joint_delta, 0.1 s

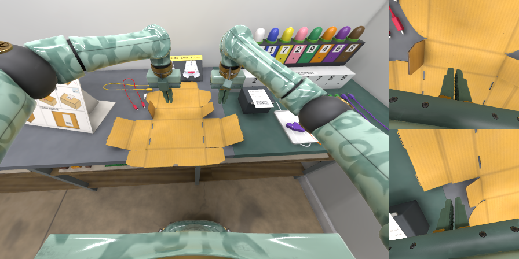R joints 82 16 -59 73 115 -136 98, 593 -113 95, -1 1 -100, -2 100 1, 6. L joints 105 18 -99 70 126 -99 81, 602 105 94, 0 -1 -100, -1 -100 1, 4. Torso joints 246. Base. Head 0 54. Camera 179 0 470, 58 0 -81, 0 -100 0

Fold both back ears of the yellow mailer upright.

R495500506497493506491502 L499511497523495506509540 B500500500
